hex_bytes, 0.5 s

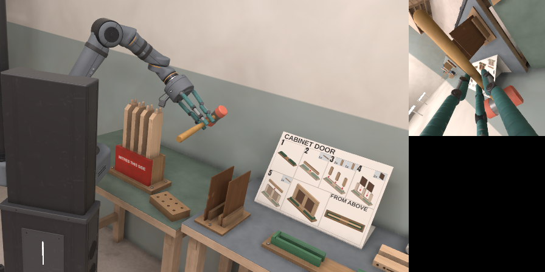R 64 448 1373, 69 59 -41, -47 81 36, 31. Base. Camera 1503, 4 34 94, 99 -12 0

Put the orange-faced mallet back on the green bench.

5E6BB0B9F3E793C917FD7800800800
